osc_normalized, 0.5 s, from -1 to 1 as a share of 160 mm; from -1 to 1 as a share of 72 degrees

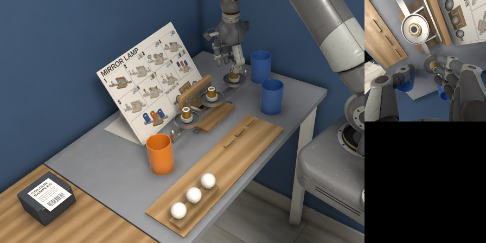R 640 -127 189, 4 -2 -100, 92 -38 4, 53, tips 0 -39 176, 30 36 178, 0 38 179, -30 36 178. Base. Camera -240 796 948, 62 -48 -62, -66 -74 -9

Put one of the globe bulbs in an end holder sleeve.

[-0.380, 0.633, -0.092, 0.004, 0.000, 0.115, 0.30, 0.000, 0.000, 0.000, 0.000, 0.000, 0.000, 0.000, 0.000, 0.000, 0.000, 0.000, 0.000, 0.000, 0.000, 0.000]
